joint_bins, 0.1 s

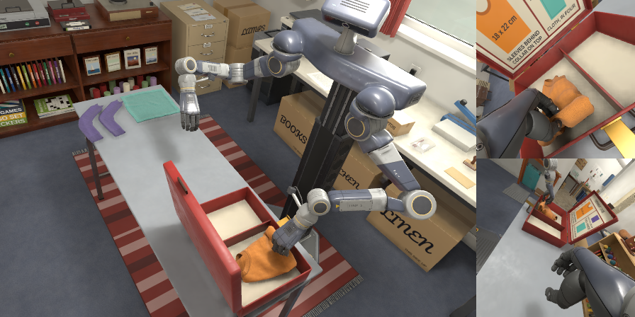R joints 80 54 -69 93 88 -94 -65, 409 -318 229, 0 0 -100, 31 95 0, 34, tips 15 23 124, 21 71 125, 4 72 125, -12 72 122, -27 74 110. L joints 92 58 -122 113 30 -55 39, 365 266 87, -17 0 -99, -98 6 17, 0, tips 15 -42 122, 21 -56 125, 4 -57 125, -12 -52 122, -28 -54 109. Torso joints 646. Base. Camera 990 654 1120, -49 -55 -68, -82 56 13

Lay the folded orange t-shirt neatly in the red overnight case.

128 128 128 128 128 128 128 90 128 128 128 128 128 128 128 128 128 128 128 128 128 128 128 127 127 128 126 127 129 128 0 128 128 128 128 128 128 128 128 128 128 128 128 128 128 128 128 128 128 128
